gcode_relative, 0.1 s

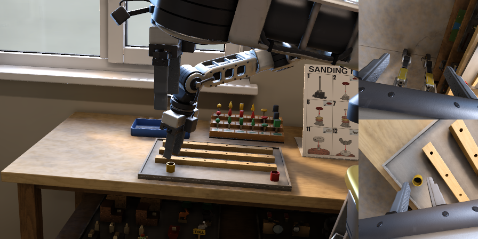R 449 -318 65, 19 -8 -98, -37 -93 0, 34. L 399 64 314, 0 0 -100, 0 -100 0, 110. Base. Camera 259 846 502, 14 -95 -28, -99 -16 4

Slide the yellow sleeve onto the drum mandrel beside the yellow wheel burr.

T1 G91 G1 X0.8 Y0.8 Z-3.2
